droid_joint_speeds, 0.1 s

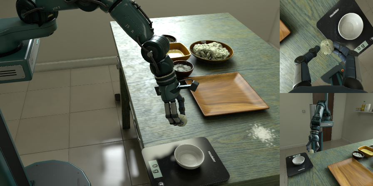R joints -13 50 61 71 -5 24 92, 593 -284 99, 30 -28 -91, -59 -81 5, 30, tips 0 -23 122, 10 21 123, -10 22 123. Torso joints 793. Camera 358 -861 648, 15 79 -60, 98 -19 0

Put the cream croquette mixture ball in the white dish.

[0.94, -0.86, 0.57, -1.22, -0.17, 0.91, 0.25, 0.73, 0.000, 0.000, 0.000, 0.000, 0.000, 0.000, 0.000, 0.000, 0.000, 0.000]
